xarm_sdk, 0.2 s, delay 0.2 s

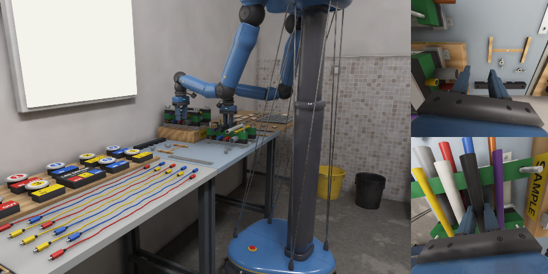R 377 -12 99, 0 0 -100, 98 19 0, 24. L 539 219 161, 0 0 -100, 0 100 0, 42. Base. Camera -691 1404 456, 64 -73 -23, -75 -66 -1
right.set_servo_cartesian([376.9, -12.2, 98.8, 179.8, 0.0, 100.7])
right.set_gripper_position(213)
left.set_servo_cartesian([538.8, 218.9, 160.7, 180.0, 0.1, -179.8])
left.set_gripper_position(379)
base.move(0.0, 0.0, 0.0)

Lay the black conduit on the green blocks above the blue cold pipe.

right.set_servo_cartesian([377.3, -12.5, 87.7, 179.8, 0.0, 100.7])
right.set_gripper_position(349)
left.set_servo_cartesian([539.0, 218.5, 160.5, 179.9, 0.1, -179.8])
base.move(0.0, 0.1, 0.0)
